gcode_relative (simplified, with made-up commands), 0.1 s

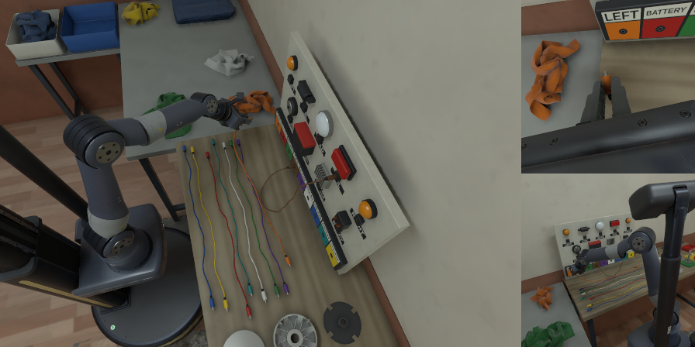R 569 304 120, 66 22 -71, 31 -95 -1, 12. Base. Camera 394 -395 925, 17 49 -86, 96 -27 4

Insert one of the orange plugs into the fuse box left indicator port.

G91 G1 X5.0 Y-0.4 Z0.4 A-0.1 B0.1 C-3.9 S0.0
